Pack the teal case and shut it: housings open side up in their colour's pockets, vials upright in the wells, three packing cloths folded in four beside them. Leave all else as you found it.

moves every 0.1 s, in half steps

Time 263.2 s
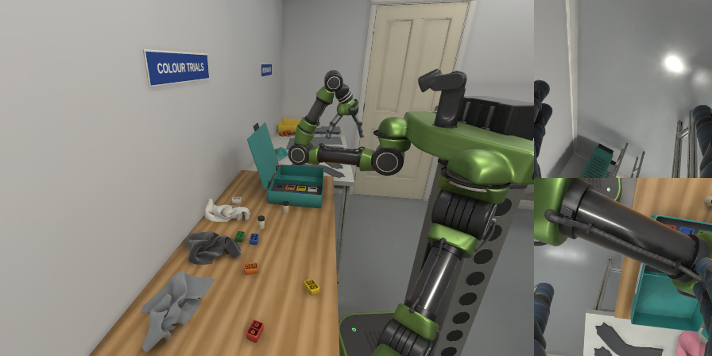C523 R586576547500600500400500497126t500425646i512574647m488574647e541600561 L518694288468588465594533496126t500575645i512426647m488426647e581663364

R503500501 L503498501
R503498501 L502496499
R503492501e499494496 L502490499e498492501
R503482501e499486496 L502482499e498482501
R503472501e499476496 L503472501e498472501
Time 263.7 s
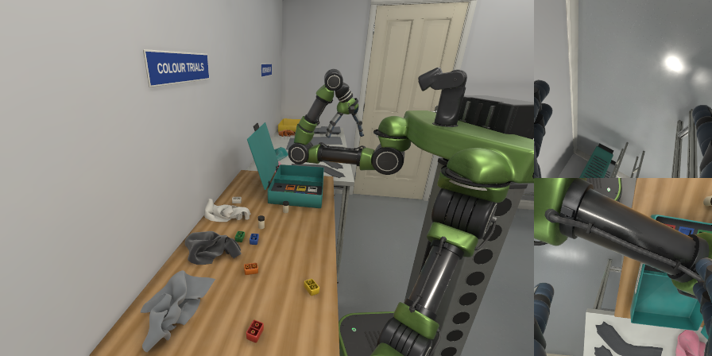C523 R586575547500600500400500497126t500425646i512574647m488574647e541599561 L518693288468588465594533496126t500575645i512426647m488426647e581662364

R503464501e499468496 L503462501e498462501
R503456501e499460496 L501454502e498454501
R503448501e499450496 L501446502e497448499
R503440501e499442496 L501438502e497444499
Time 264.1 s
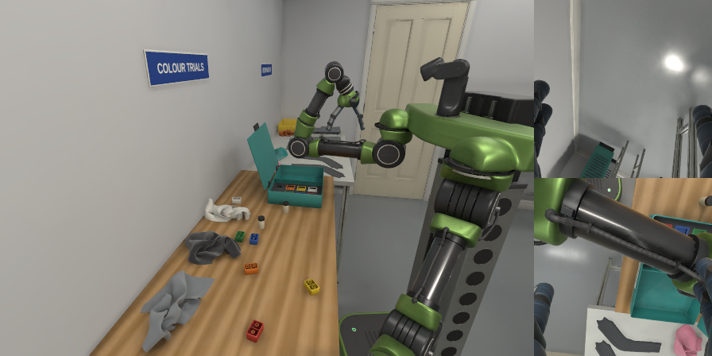C523 R586566547500600500400500497126t500425646i512574647m488574647e541592561 L518684288468588465594533496126t500575645i512426647m488426647e581655364

R503434501e497436497 L502432499e497442497
R503438501e499442496 L502436499e497444499
R503444501e499448496 L502444499e497446499
R503450501e499452496 L503448501e498448501
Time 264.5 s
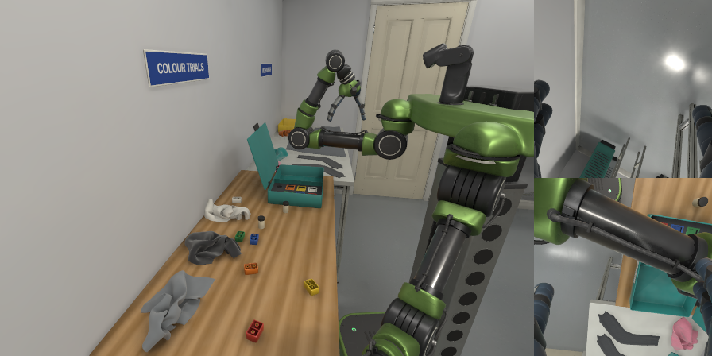C523 R586556547500600500400500497126t500425646i512574647m488574647e541581561 L518674288468588465594533496126t500575645i512426647m488426647e581646364

R503448501e499452496 L501448502e498448501
R503450501e499452496 L503448501e498448501
R504448501e499450496 L503446501e498448501
R504450501e499452496 L503448501e498448501
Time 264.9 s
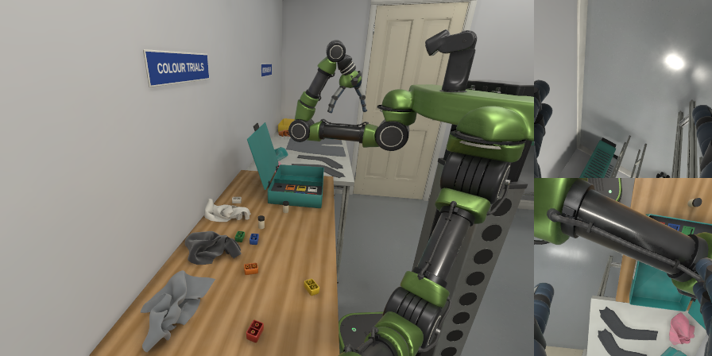C523 R586547547500600500400500497126t500425646i512574647m488574647e541572561 L518665288468588465594533496126t500575645i512426647m488426647e581637364

R503450501e499454496 L503448501e498448501
R503452501e499454496 L502450499e498448501
R503452501e499454496 L500450500e498448501
R503450501e499454496 L500450500e498448501
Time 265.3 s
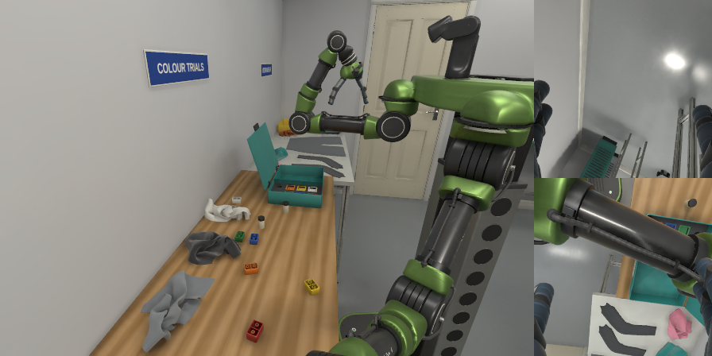C523 R586539547500600500400500497126t500425646i512574647m488574647e541564561 L518657288468588465594533496126t500575645i512426647m488426647e581628364

R503446501e499450496 L503446501e498448501
R503446501e499450496 L503446501e498448501
R503448501e499452496 L503446501e498448501
R503450501e499454496 L503448501e498448501
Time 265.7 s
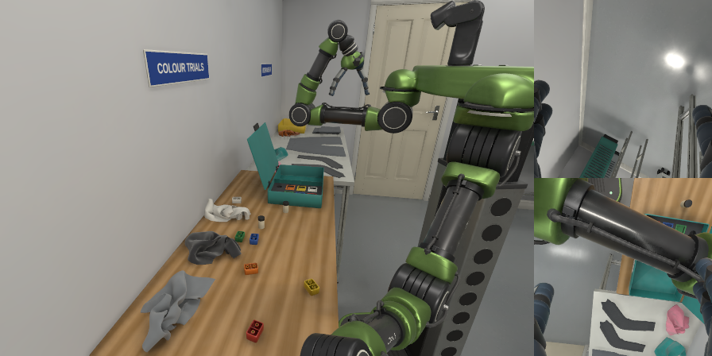C523 R586530547500600500400500497126t500425646i512574647m488574647e541555561 L518648288468588465594533496126t500575645i512426647m488426647e581620364

R503452501e499454496 L503448501e498448501
R503448501e499452496 L503446501e498448501
R504450501e499452496 L503448501e498448501
R504448501e499450496 L502446499e497446499
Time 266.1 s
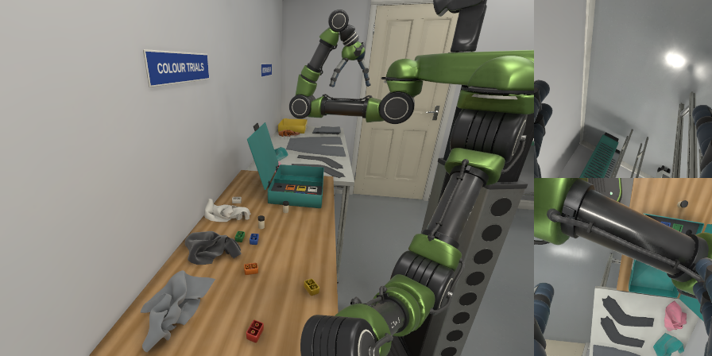C523 R586521547500600500400500497126t500425646i512574647m488574647e541546561 L518639288468588465594533496126t500575645i512426647m488426647e581611364

R504450501e499454496 L502450499e498446501
R503446501e499450496 L502446499e497446499
R503450501e499454496 L503448501e498448501
R503448501e499452496 L503446501e498448501
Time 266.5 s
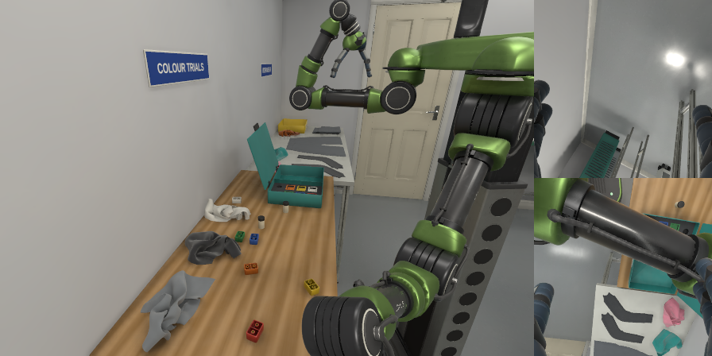C523 R586513547500600500400500497126t500425646i512574647m488574647e541537561 L518631288468588465594533496126t500575645i512426647m488426647e581602364

R503448501e499452496 L501446502e498446501
R503448501e499450496 L501446502e498446501
R503448501e499452496 L503446501e498446501
R503448501e499452496 L503446501e498446501
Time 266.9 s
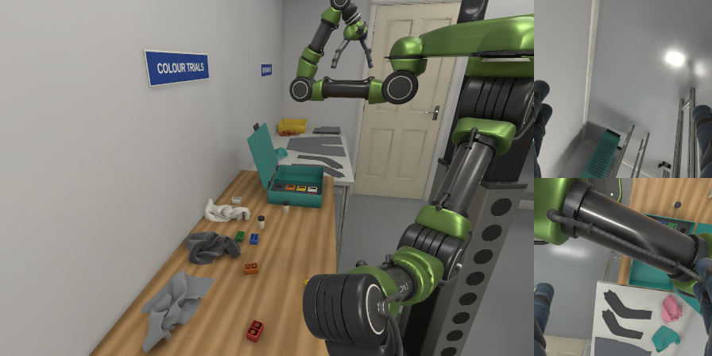C523 R586503547500600500400500497126t500425646i512574647m488574647e541529561 L518621288468588465594533496126t500575645i512426647m488426647e581593364

R503448501e499452496 L503448501e498446501
R504452501e499456496 L503450501e498446501
R504458501e499462496 L503458501e501448502
R504468501e499472496 L503466501e501458502
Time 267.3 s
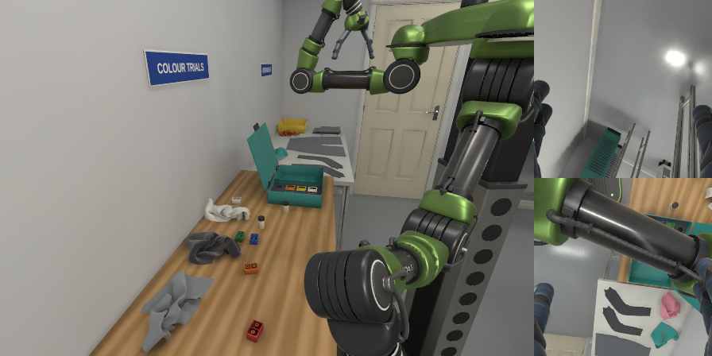C523 R586495547500600500400500497126t500425646i512574647m488574647e541520561 L518613288468588465594533496126t500575645i512426647m488426647e581584364

R503478501 L503476501e498472501
R503488501 Le498486501
hold
R503496501
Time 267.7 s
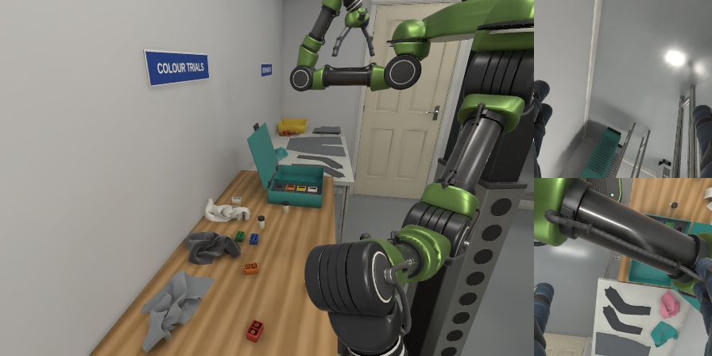C523 R586493547500600500400500497126t500425646i512574647m488574647e541518561 L518612288468588465594533496126t500575645i512426647m488426647e581581364

hold
hold
B502500497
B510500485
B522499468
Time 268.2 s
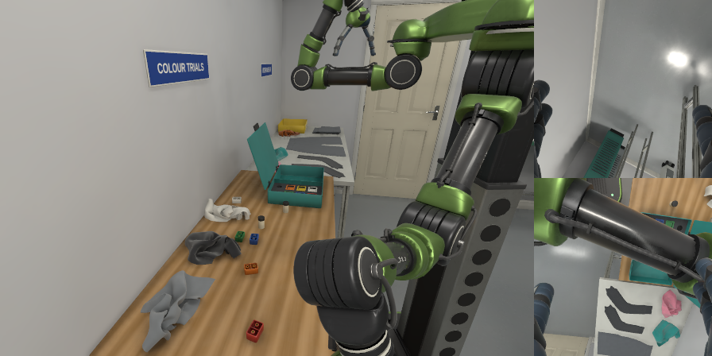C523 R587493548500600500400500500126t500425646i512574647m488574647e541518562 L512611291466588466594534494126t500575645i512426647m488426647e578581365

B534499452
B540498442
B542498439
B538498444
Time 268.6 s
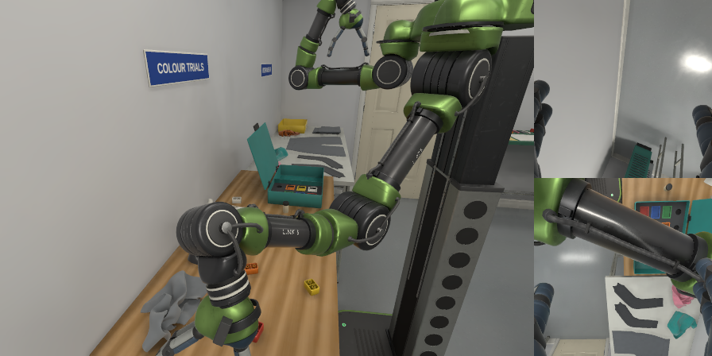C523 R582494558501600500401501517126t500425646i512574647m488574647e543518578 L467612317462588472592533478126t500575645i512426647m488426647e548580378

B530499457
B516499475
hold
hold
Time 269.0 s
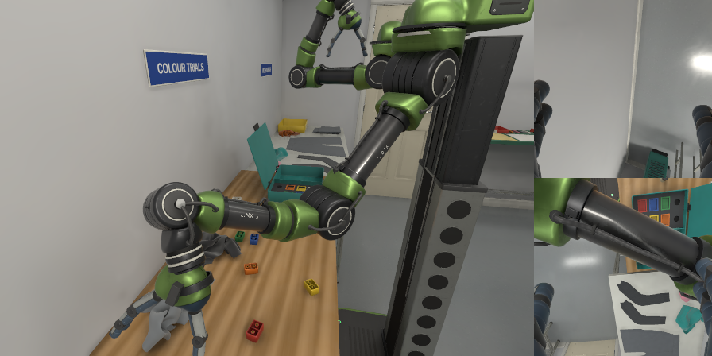C523 R584493563500600500403500523126t500425646i512574647m488574647e545517588 L453611329460588474590533473126t500575645i512426647m488426647e534581387

hold
hold
hold
hold
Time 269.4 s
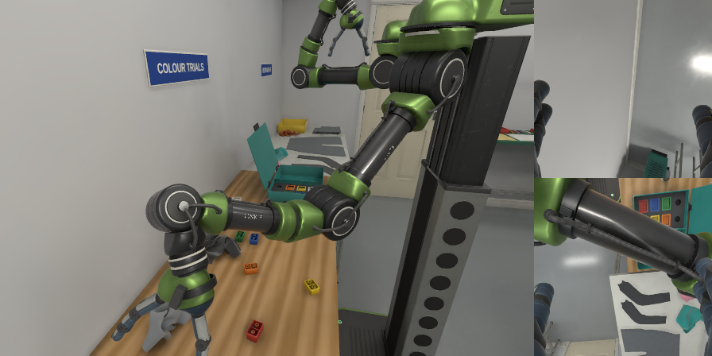C523 R584493562501600500403501523126t500425646i512574647m488574647e545518586 L454612328460588474590533473126t500575645i512426647m488426647e534581386

hold
hold
hold
hold
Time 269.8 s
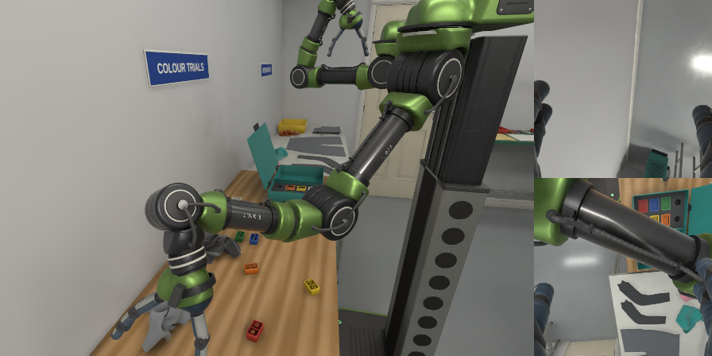C523 R584493562500600500403500523126t500425646i512574647m488574647e545517587 L454611328460588474590533473126t500575645i512426647m488426647e534581386

hold
hold
hold
R504500501
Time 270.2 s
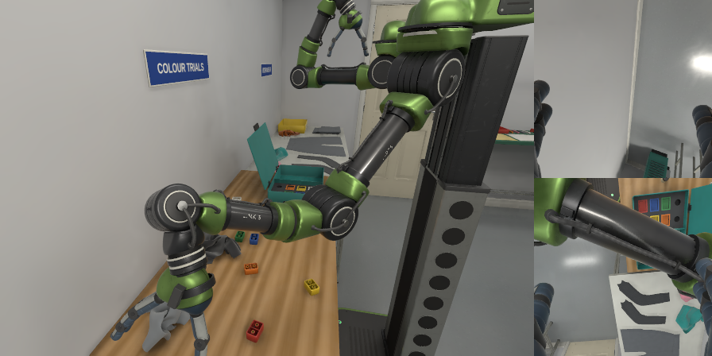C523 R584493562501600500403501523126t500425646i512574647m488574647e545518586 L453612328460588474590533473126t500575645i512426647m488426647e534581386

R510500499497500497500
R515500495494502494500
R517502493490504488500
R519502488484504484500
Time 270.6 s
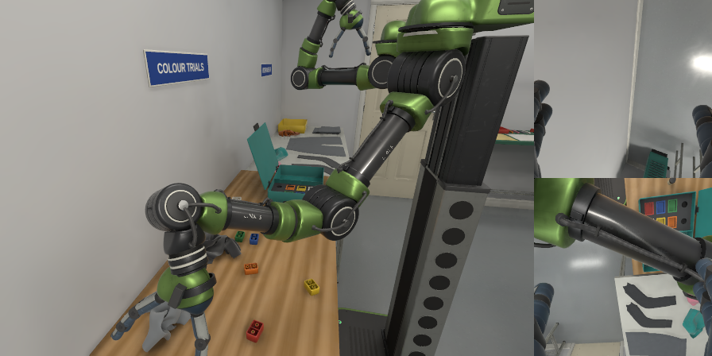C523 R586494561505600496403506524126t500425646i512574647m488574647e545519587 L454611328460588474590533473126t500575645i512426647m488426647e534581386

R522502484481506479500
R526500481475506474500
R529498478472508471500
R532492475466508467500
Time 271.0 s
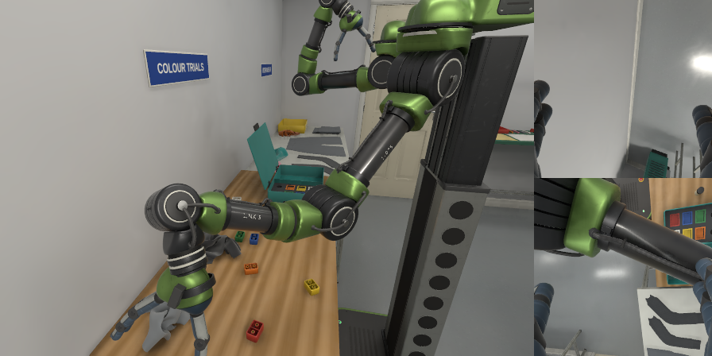C523 R590493557519596481406524525126t500425646i512574647m488574647e547525588 L453611328460588474590533473126t500575645i512426647m488426647e534581386

R533486473463510462500
R530478469458512459500
R524470469453514456500
R518462471447516454500
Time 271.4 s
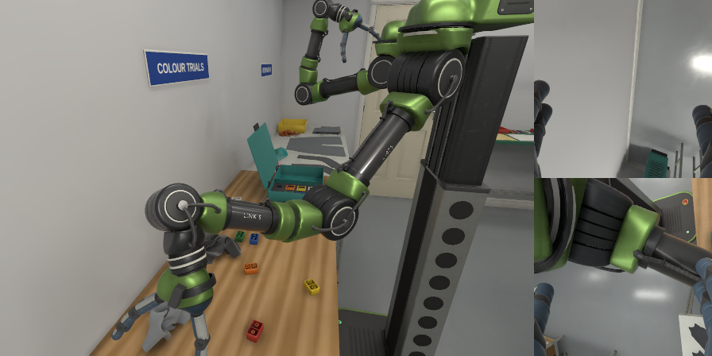C523 R595490552536584460415548523126t500425646i512574647m488574647e551536588 L454611328460588474590533473126t500575645i512426647m488426647e534581386

R509452474440518450500
R500442479435520447500
R486434488432524446500
R471428501428526445500
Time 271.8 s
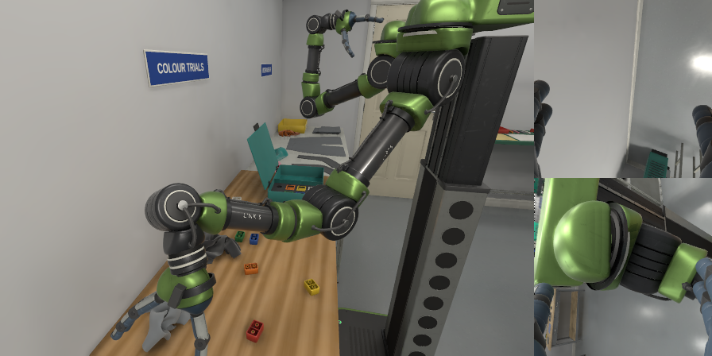C523 R594478547551544426439579506126t500425646i512574647m488574647e557551586 L454611328460588474590533473126t500575645i512426647m488426647e534581386

R452424515423530443500
R435426533418532440500
R418434553417534438500
R401450565422534433500
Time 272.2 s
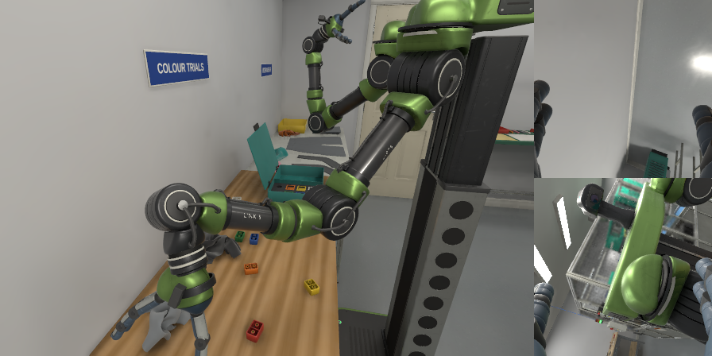C523 R582465553541487410468591473126t500425646i512574647m488574647e567568581 L454611328460588474590533473126t500575645i512426647m488426647e534581386

R389472567431528428500
R382498550441516420500
R381522528450498415500
R389538506454482416500
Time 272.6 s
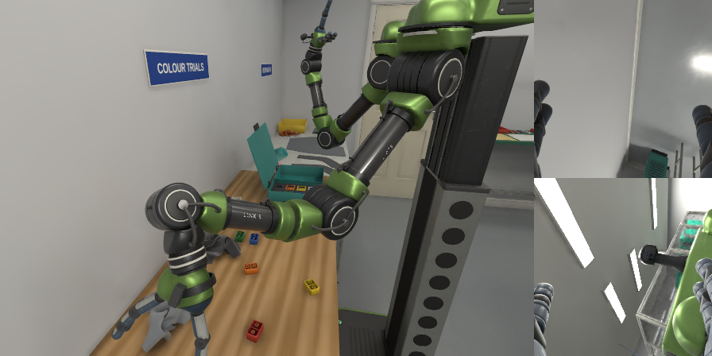C523 R561463561517443420507582444126t500425646i512574647m488574647e577584569 L454611328460588474590533473126t500575645i512426647m488426647e534581386

R400546496452470423500
R414550494449466432500
R429554500443466440500
R444558507438470450500
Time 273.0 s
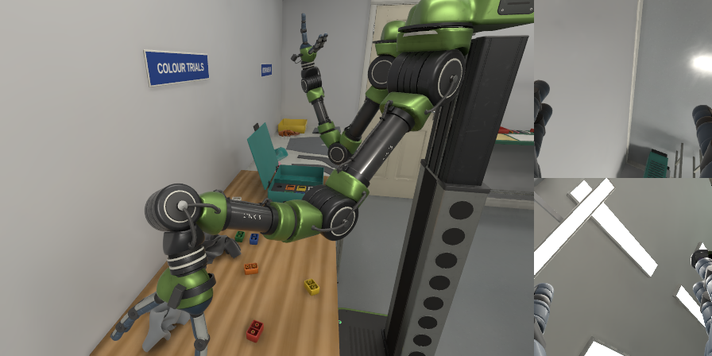C523 R545472562503417444548550428126t500425646i512574647m488574647e587597550 L454611328460588474590533473126t500575645i512426647m488426647e534581386

R457566518434480458500
R469574527433498467500
R473586534440528469500
R474596542453564465500
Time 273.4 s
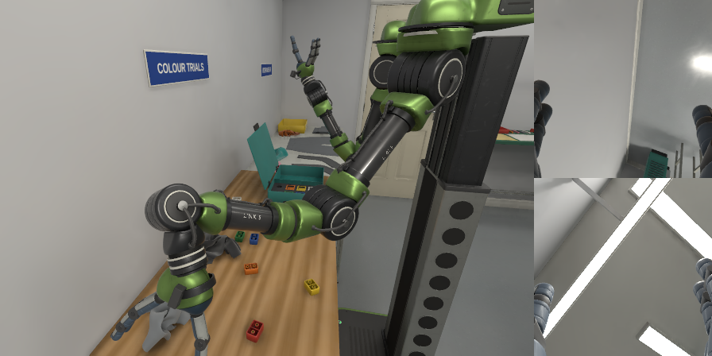C523 R538485567483404480552509415126t500425646i512574647m488574647e602604533 L454611328460588474590533473126t500575645i512426647m488426647e534581386

R478608551470600453500
R487618557487626439500
R502626560500640427500
R520626557507642416500
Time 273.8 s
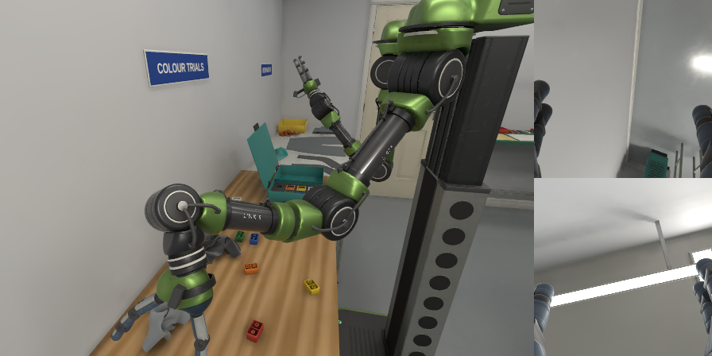C523 R535505577447417514481496402126t500425646i512574647m488574647e619605521 L454612328460588474590533473126t500575645i512426647m488426647e534581386

R538620553508632413500
R550614551504618415500
R557608553496602422500
R556608556483586428500
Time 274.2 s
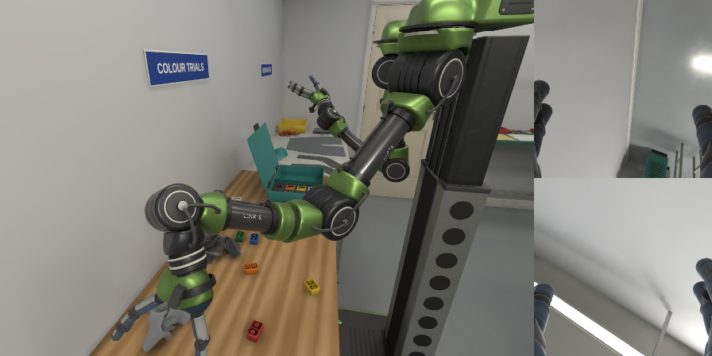C523 R543525586436447555427522436126t500425646i512574647m488574647e633603516 L454611328460588474590533473126t500575645i512426647m488426647e534581386

R546616559469568436500
R531628557456552441500
R514642550444536444500
R501650535436524445500
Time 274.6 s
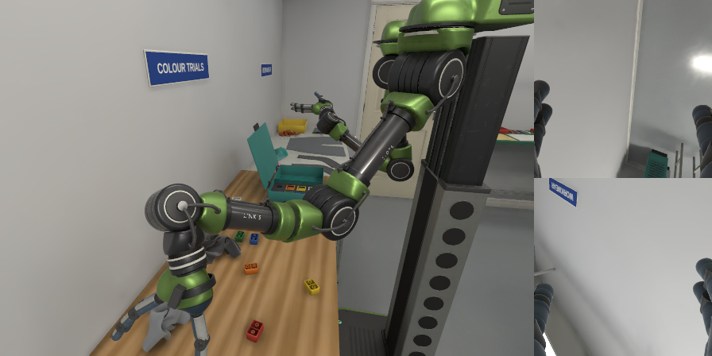C523 R548549596445487582420536452126t500425646i512574647m488574647e637602515 L454612328460588474590533473126t500575645i512426647m488426647e534580386

R493656517432512444500
R489656499431504442500
R490652480432496440500
R490644463437488440500
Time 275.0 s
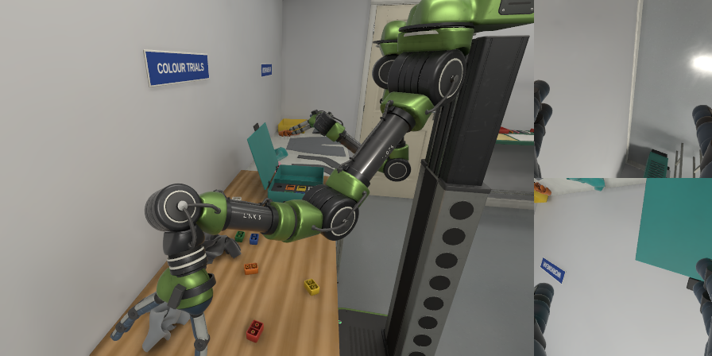C523 R546573596450531581429539441126t500425646i512574647m488574647e634603517 L454611328460588474590533473126t500575645i512426647m488426647e534580386

R492634448439482440500
R497622438444478442500
R501608430446474444500
R504596427449470447500
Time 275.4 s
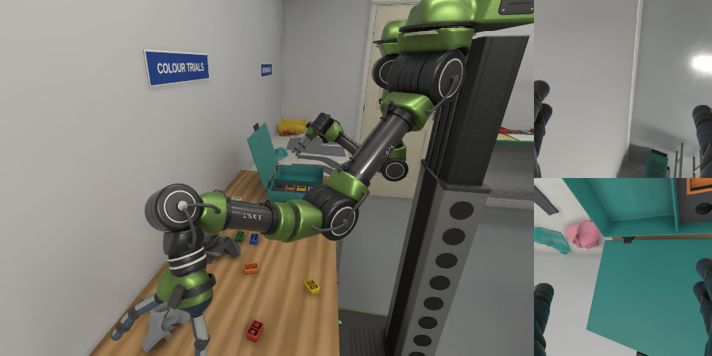C523 R545596586460571558451537421126t500425646i512574647m488574647e632603519 L454611328460588474590533473126t500575645i512426647m488426647e534581386

R509582428453468450500
R513570429458466453500
R515558430461464458500
R517548434466466460500
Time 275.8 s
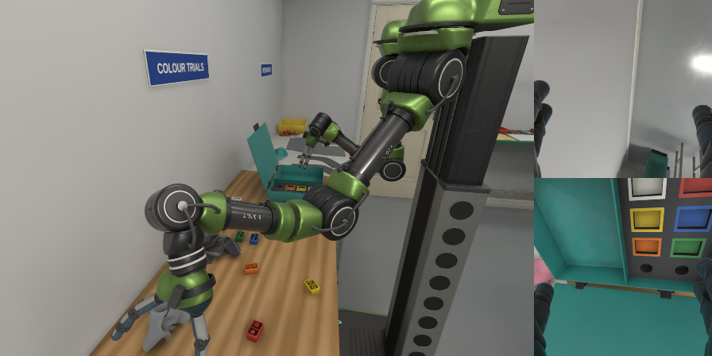C523 R547611571477594527480523405126t500425646i512574647m488574647e630604519 L454612328460588474590533473126t500575645i512426647m488426647e534581386

R517538440470466465500
R517530446474470471500
R516524453475472474500
R517520461478476478500
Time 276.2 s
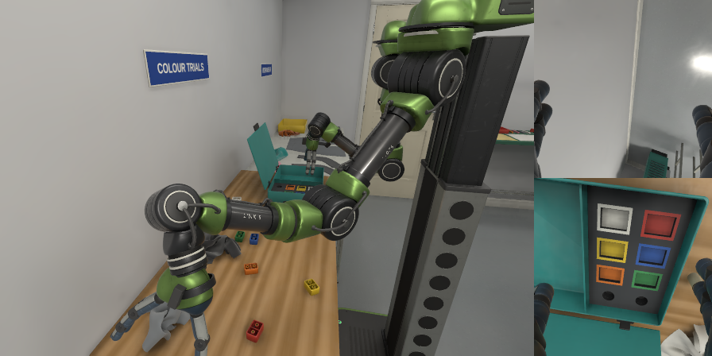C523 R550616561491599509501509400126t500425646i512574647m488574647e629604520 L454612328460588474590533473126t500575645i512426647m488426647e534581386

R515514468482478483500
R513510475487482485500
R509506482491486490500
R507504489494492494500
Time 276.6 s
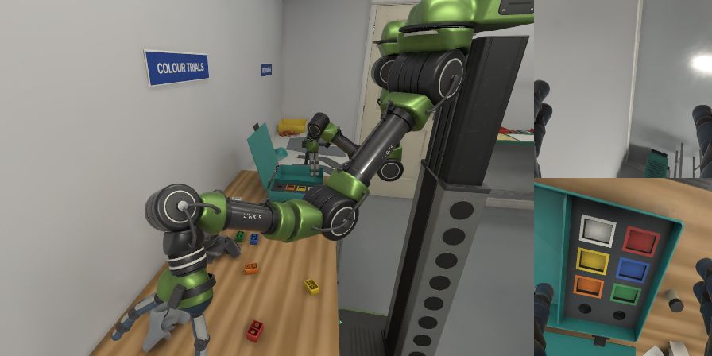C523 R551618556499600502511502401126t500425646i512574647m488574647e628604520 L454611328460588474590533473126t500575645i512426647m488426647e534581386

R505502494
hold
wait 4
R503500503
R506500505
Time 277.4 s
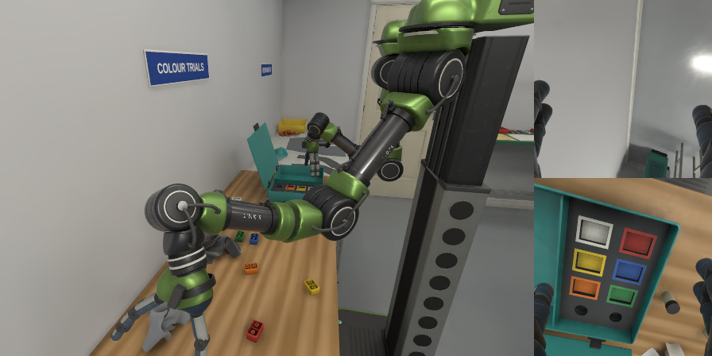C523 R552618556500600500512500401126t500425646i512574647m488574647e628604520 L454612328460588474590533473126t500575645i512426647m488426647e534581386

hold
hold
hold
R490502488500498500500t500506500i500494500m500494500
R475504474501498502500t500512500i500488500m500488500
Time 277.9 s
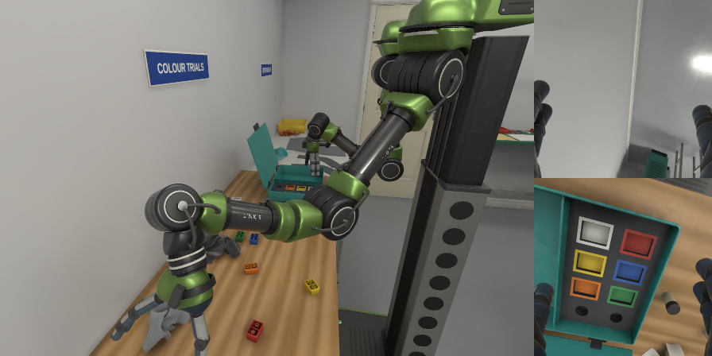C523 R552618556500600500512500401126t500425646i512574647m488574647e628604520 L454611328460588474590533473126t500575645i512426647m488426647e534581386

R452510454502496506500
R437512440501496508500t500511499i500489499m500489499 L503498501
R428516431501494508500t500511500i500489500m500489500
R424516428501494508500t500511500i500489500m500489500
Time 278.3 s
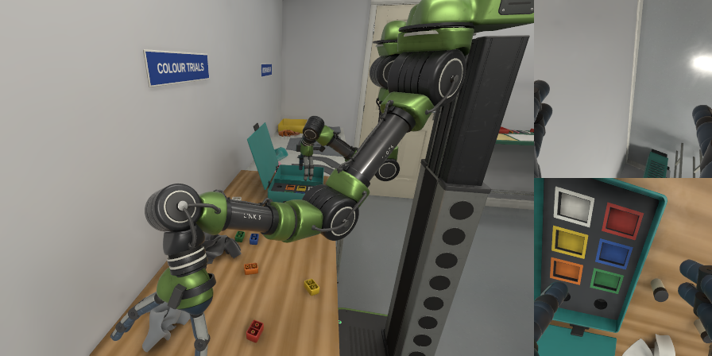C523 R543620548497600501515502401103t500439646i512559647m488559647e623605523 L454611328460588474590533473126t500575645i512426647m488426647e534581386

R424516426501494510500t500512500i500488500m500488500
R424516426501494510500t500511500i500489500m500489500
R424516428501494510500t500511500i500488500m500488500
R423514430501494508500t500512500i500488500m500488500
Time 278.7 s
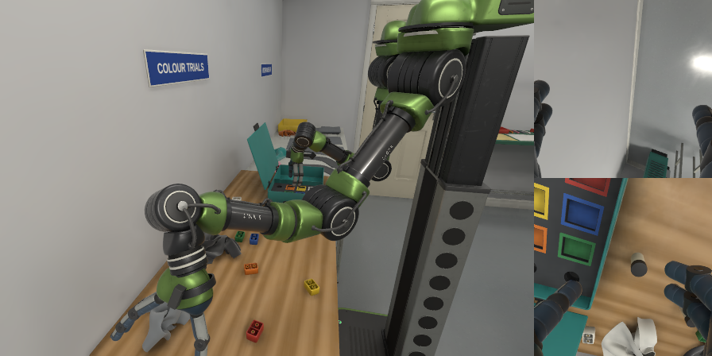C523 R530623535492600503518504402076t500453646i512546647m488546647e614605523 L454612328460588474590533473126t500575645i512426647m488426647e534581386

R417514438501496508500t500512500i500488500m500488500
R410514449498500507500t500503500i500499500m500499500
R404514468497506505500t500508499i500493499m500493499
R398514484496512501500t500503500i500496500m500496500
